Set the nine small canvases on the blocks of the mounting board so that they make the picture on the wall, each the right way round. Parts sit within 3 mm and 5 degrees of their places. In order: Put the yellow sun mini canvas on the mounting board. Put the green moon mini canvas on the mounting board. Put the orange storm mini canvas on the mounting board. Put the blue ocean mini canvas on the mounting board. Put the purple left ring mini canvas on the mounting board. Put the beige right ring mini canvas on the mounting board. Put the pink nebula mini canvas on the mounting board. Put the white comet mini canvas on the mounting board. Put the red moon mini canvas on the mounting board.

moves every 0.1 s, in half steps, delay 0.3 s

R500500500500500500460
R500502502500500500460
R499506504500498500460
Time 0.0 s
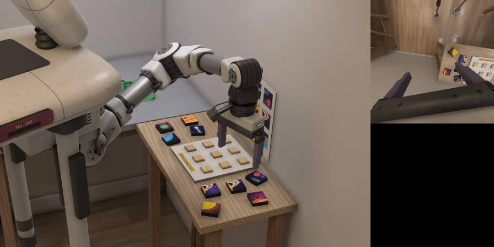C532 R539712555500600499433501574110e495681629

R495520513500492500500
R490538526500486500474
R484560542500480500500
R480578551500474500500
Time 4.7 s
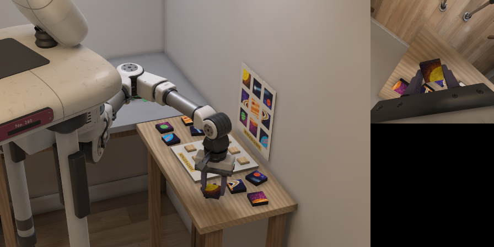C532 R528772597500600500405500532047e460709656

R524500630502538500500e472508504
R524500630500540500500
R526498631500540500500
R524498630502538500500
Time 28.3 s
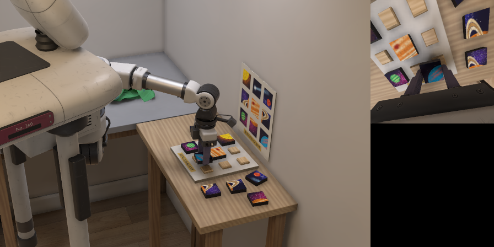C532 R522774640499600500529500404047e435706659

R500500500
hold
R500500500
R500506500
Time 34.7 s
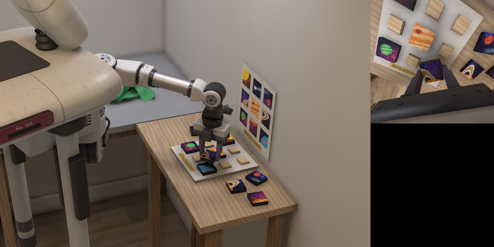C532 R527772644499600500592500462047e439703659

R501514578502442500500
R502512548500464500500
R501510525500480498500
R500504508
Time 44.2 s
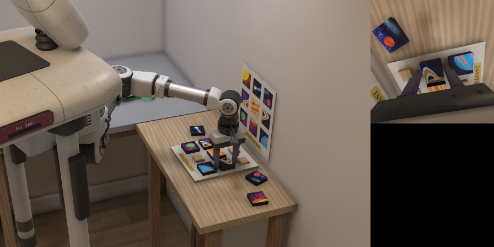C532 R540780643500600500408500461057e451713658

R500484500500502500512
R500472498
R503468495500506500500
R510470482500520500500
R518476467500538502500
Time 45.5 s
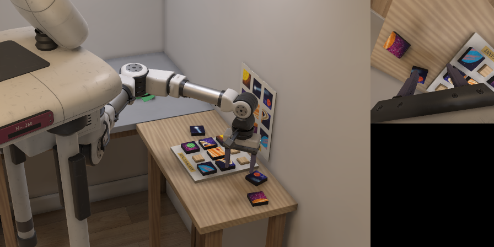C532 R550772625500600500406500533069e465709654

R533514434500578500500
R526518448500562500500
R518516467500538500500
R510512484500520500500
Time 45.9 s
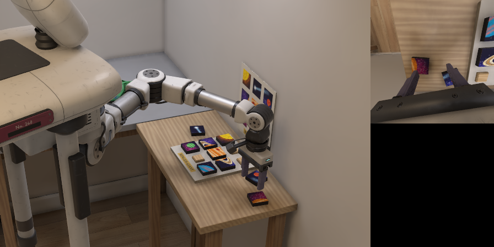C532 R559773607500600500453500588069e478711649

R503506495
hold
hold
hold
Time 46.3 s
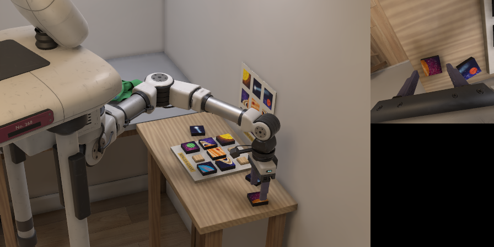C532 R563776601499600500476499597069e485713645

R500508500
R500518500
R500530498500498500500
R500534498
R500528500
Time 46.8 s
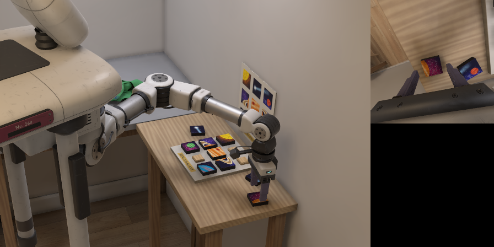C532 R562778601499600500476500597069e485713645

R500518500
R500508500
hold
hold
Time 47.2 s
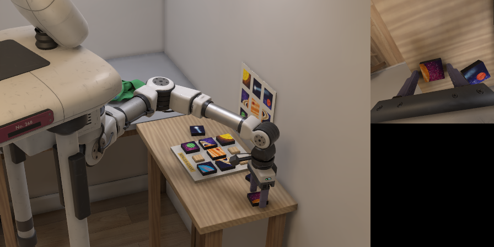C532 R563783601499600500475500597069e485716645

R500500500500500498476
hold
hold
hold
hold
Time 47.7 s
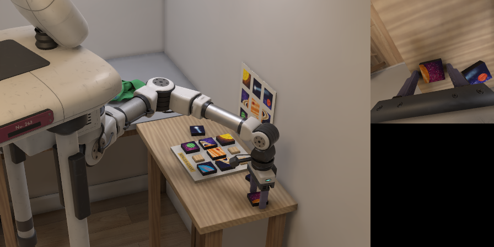C532 R563784601500600500475500597069e485716645

hold
hold
hold
R500490500
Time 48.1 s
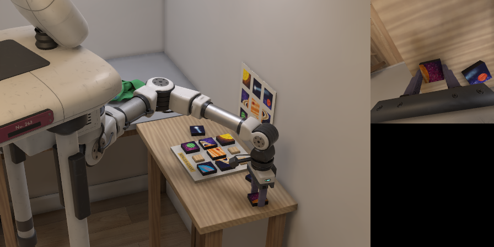C532 R563784601500600500475500597048e485716645

R500476500
R498460502500498500500
R494452507498492500500
R481454522498478500500
R466462540500462500500
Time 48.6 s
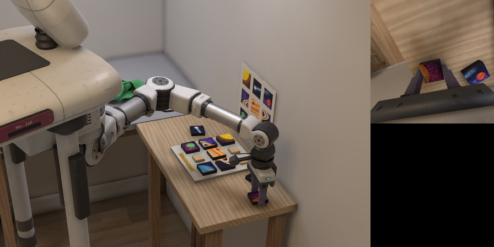C532 R563782601500600500475500597047e485715645

R447478562500442500500
R431492581500424500500
R419500596500412500500
R414500600500406500500e389502537
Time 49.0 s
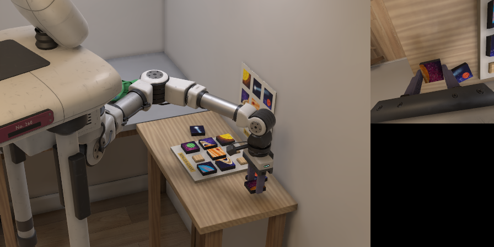C532 R559773605501600500461500592047e480711648

R414500601500404500500
R414502600500404500500
R416502598502406500500
R417508594502410502500
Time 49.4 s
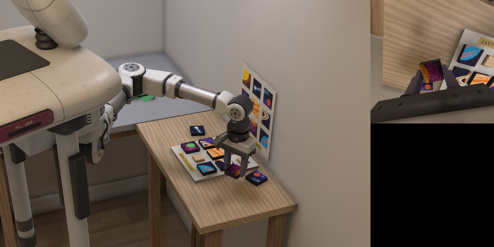C532 R543772623501600500417501555047e460709656

R431512581500422502500
R445514563500440500500
R466512540500462500500
R481508520502480500500
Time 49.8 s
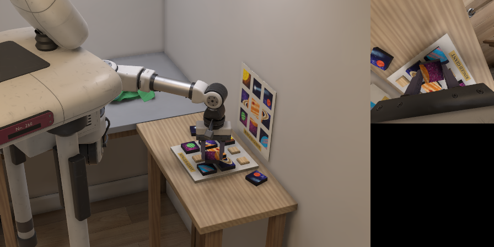C532 R526773643500600501400500493047e438709659

R494504507
hold
hold
R500506500
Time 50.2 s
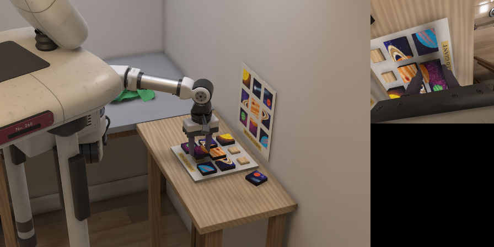C532 R518775652500600500407500462047e429709659

R500512502
R500518500
R502518500
R502516500
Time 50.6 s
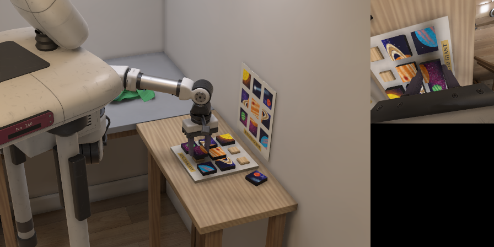C532 R518776652500600501408500462047e429709659

R500510500498500500510
R500506500
hold
hold
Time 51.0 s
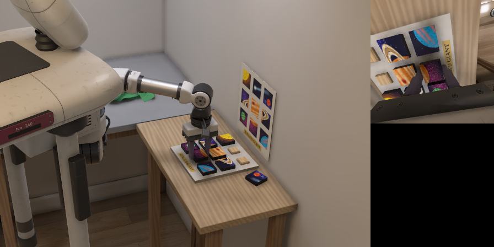C532 R518779653500600501408500462047e429711659

hold
hold
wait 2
R500502500
hold
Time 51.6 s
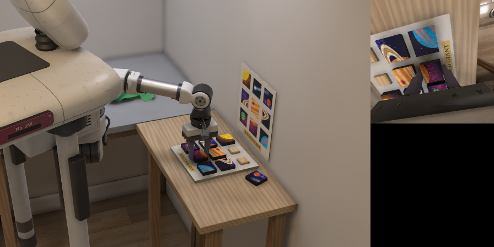C532 R518779653500600500408499462047e429712659

hold
hold
R500492500
R500484500500500500512
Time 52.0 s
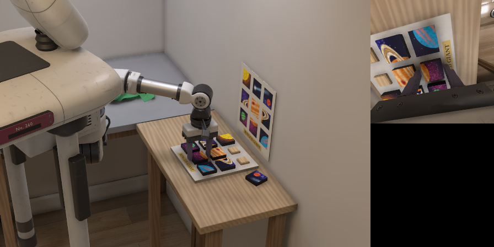C532 R518780653500600500408500462057e429712659

R500474502500498500500
R500468508500494500500
R499470524496480499500
R496478544493464496500
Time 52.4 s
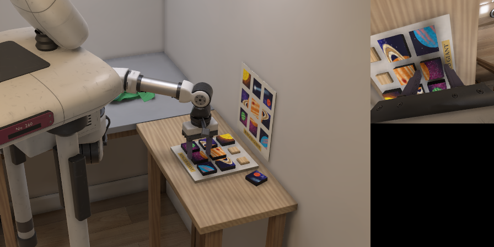C532 R518778653500600500408500462057e429711659

R494488570490444492500e476516499
R496494591490428490500
R494500607489416487500
R495500614489412483500
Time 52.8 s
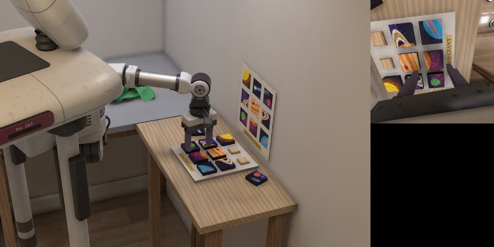C532 R517773657501600498413500450069e427709659

R492504615492412482500
R493508611496414483500
R496514598500426484500
R497516577501442486500
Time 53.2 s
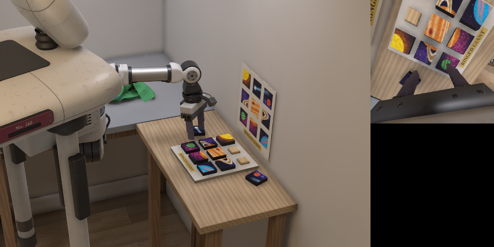C532 R516772681515599493460500408069e422713658

R497516549502464492500
R498512526503482497500
hold
R502502502
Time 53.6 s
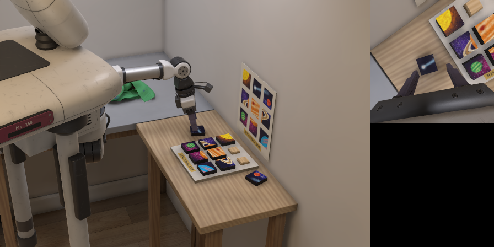C532 R515775699527596501507499400069e419717658

hold
R500500500500500500500
R500502498
R500508500
R500518502
R498528502
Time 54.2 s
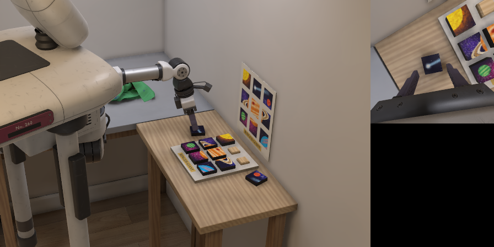C532 R515776701527596503512500401069e419717658

R498534500
R500528500
R500520500
hold
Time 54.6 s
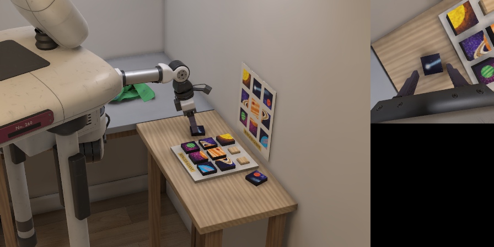C532 R515779701527596503512500401069e419719658

hold
hold
R500500500500500500476
hold
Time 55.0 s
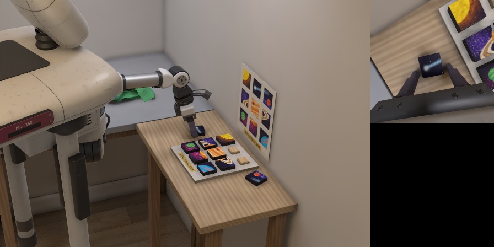C532 R515783701527596503512500401069e419721658

R500502500
hold
hold
hold
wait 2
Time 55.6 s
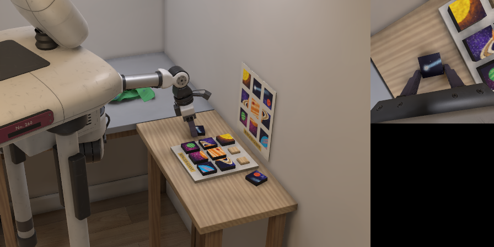C532 R515784701527596503512500401051e419721657

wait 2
R500488500
R502476500
R502460498
R508452492500498500500
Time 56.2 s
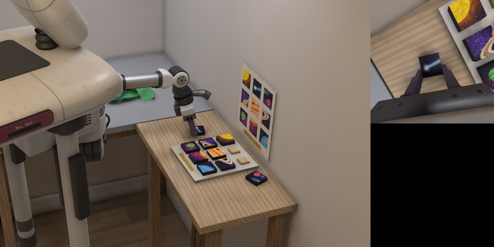C532 R515784701527596503512500401047e419721657

R522452476500494500500
R539462453500490500500
R562480426500484500500
R581492404500480500500
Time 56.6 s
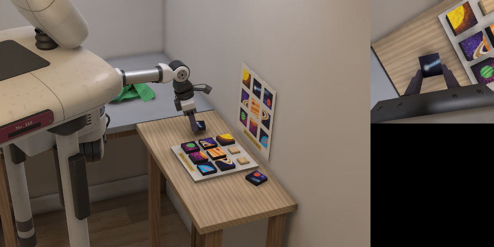C532 R515777701527596503512500401047e419718658

R593504390500478500500
R594506390500476500500
R581510405500480500500e573500502
R564512424500484500500e562506500
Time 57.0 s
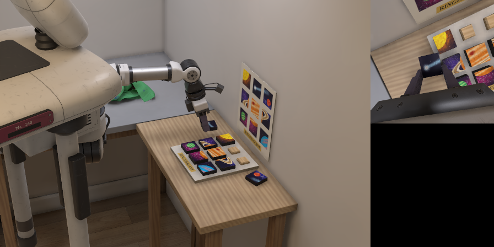C532 R527771687527596506522500403047e425713659

R539512453500490498500
R520508476500494498500
R506506491
hold
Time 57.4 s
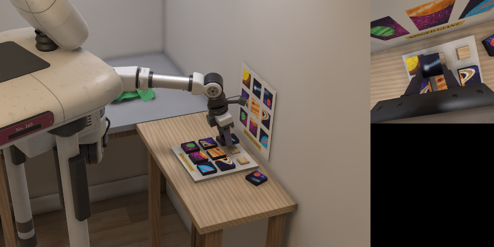C532 R543773668525596510536500407047e439712659

hold
hold
R500506502
R500512500
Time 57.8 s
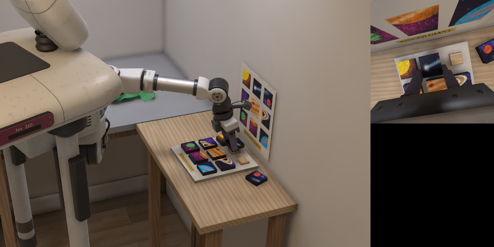C532 R546775664525596511539500408047e441713659

R500518500500500502500
R498520500
R498518500
R500512500500500500510
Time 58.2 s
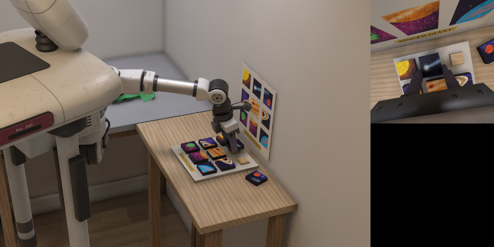C532 R546776664525596511538500408047e441713659

hold
R500504500
hold
hold
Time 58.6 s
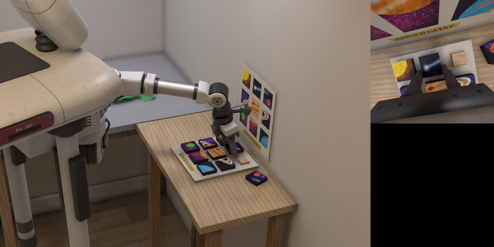C532 R546779664525596510538500408047e442715659

hold
hold
hold
R500492500
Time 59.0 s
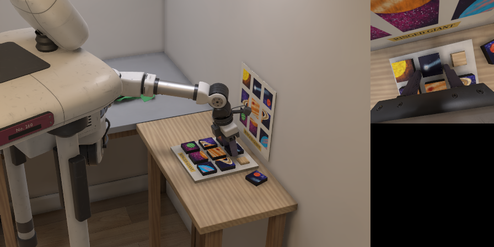C532 R546780664525596510538500408057e442715659

R500484500500500500535
R500474498500502500500
R501470494500504502500
R500472480499514504500
R500478463496528507500
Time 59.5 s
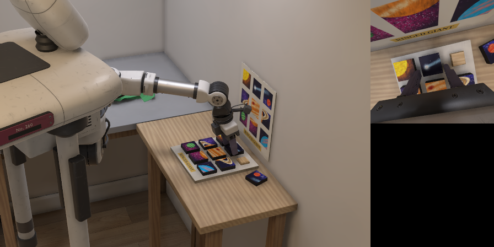C532 R546777664525596510538500408057e442714659

R501488443497546514500
R504494429496558518500
R510500420499566522500
R516502420501570523500
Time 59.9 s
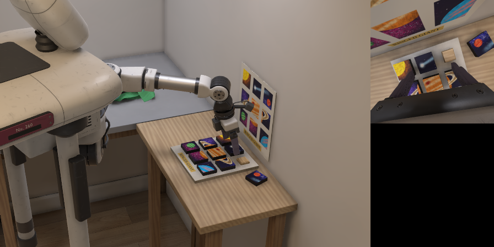C532 R546773661523597507529500404092e443711659

R526502422503572523500
R532500429505572522500
R544502434508570520500
R548508441510566519500
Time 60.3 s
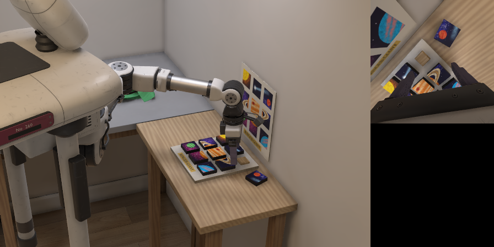C532 R548772643508600499478501402092e453709658

R546514451511558515500
R539516464510546510500
R525516479507528506500
R513512489503514503500
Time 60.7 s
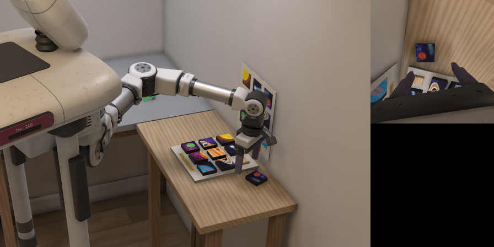C532 R556773632496600503439500420092e471707652

hold
hold
R500500500
hold
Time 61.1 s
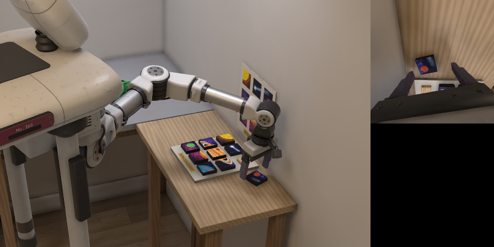C532 R562776626492599509422500437092e481707647

R500502500
R500510500
R500520500
R500530500
R500534500
R500528500
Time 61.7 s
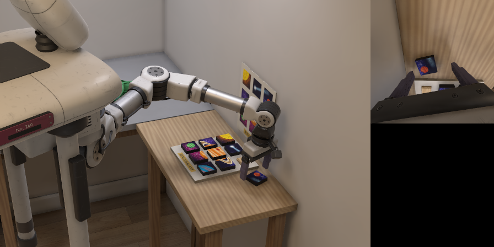C532 R562777626492599509422500437092e481708647

R500518500
R500510500
hold
hold
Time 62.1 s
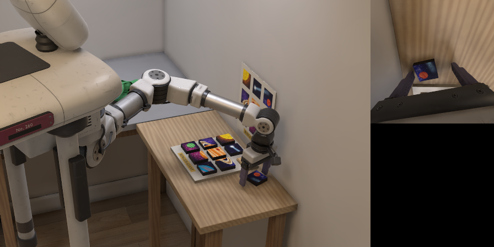C532 R562783626492599509423500437092e482711647

R500500500500500498460
R500500500500500498460
R500500500500500500460
hold
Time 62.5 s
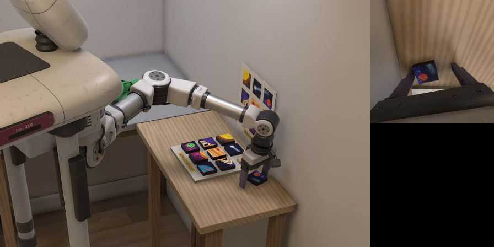C532 R562784626492599509423500437092e482712647

R500500500500500500462
hold
hold
hold
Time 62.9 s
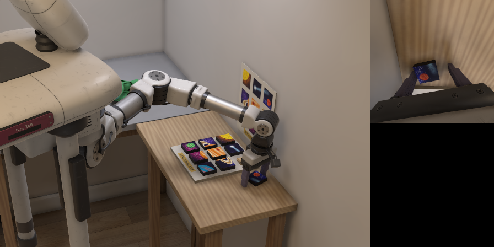C532 R562784626492599509423500437068e481711647

hold
hold
hold
R500490500
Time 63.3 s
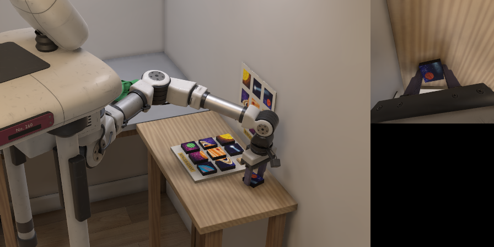C532 R562784626493599509423500437048e481711647

R500476500
R500460500
R496452501500494500500
R485452503500478500500
R473462502500460500500
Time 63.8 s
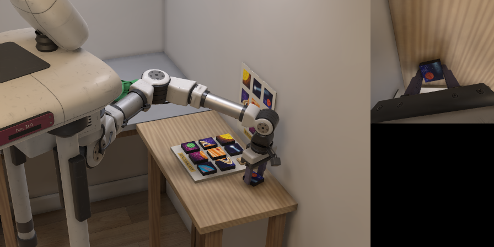C532 R562782626493599509423500437047e481710647

R456478502500438500500
R445492506500420500500e458498521
R442500510500406500500e452504524
R446502510500402500500
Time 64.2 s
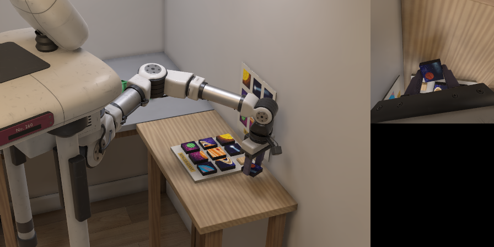C532 R559773626492599508432500426047e479706648

R454502514500400500500
R463500518500398500500
R477500521500398500500
R488500526500400500500
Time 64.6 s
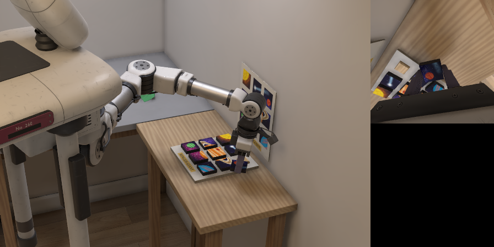C532 R548772628488599502487500401047e469705652

R499500531500400500500
R510500537500400500500
R522500540500400500500
R531502544500400500500
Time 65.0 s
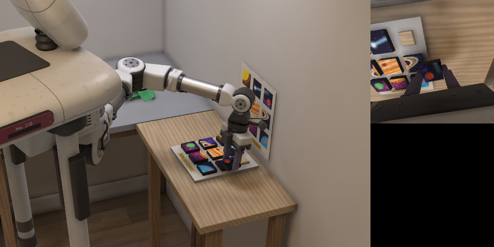C532 R543772632490599493555500416047e461705655

R541504546502400500500
R545506547502406500500
R540508542502420498500
R533512534500436498500
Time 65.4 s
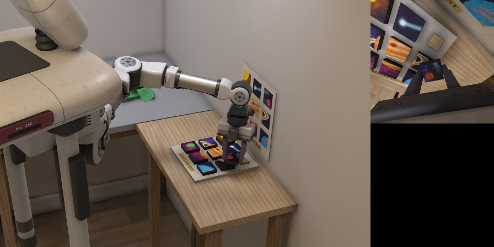C532 R546772640496599487596500472047e459704656

R522510521500460498500
R512508511500480500500
R503504503500492500500
hold
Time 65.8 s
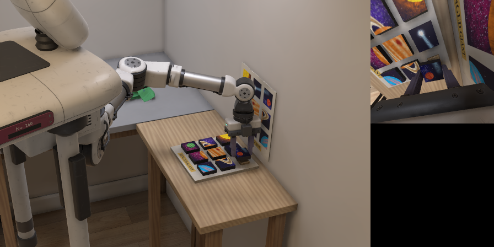C532 R554774648503599488597500524047e463704655

hold
R500500500
R500502500
R500508500
